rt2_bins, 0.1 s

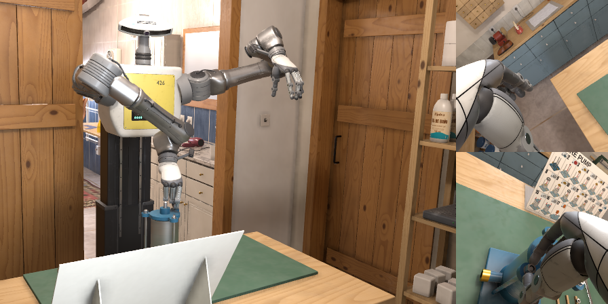R 523 -94 183, 0 1 -100, 93 -36 -1, 6, tips 17 35 122, 19 65 124, 7 49 68, -12 47 60. L 521 341 553, 0 0 -100, -100 0 0, 104, tips 9 10 133, 25 -112 135, 7 -113 135, -11 -113 131. Base. Camera 1878 -829 626, -81 56 -16, 56 83 4

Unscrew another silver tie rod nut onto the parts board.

0 128 128 129 128 129 88 238 128 128 127 128 128 128 128 128 128 128 128 128 128 128 128 128 128 128 0 128 128 128 128 128 128 128 128 128 128 128 128 128 128 128
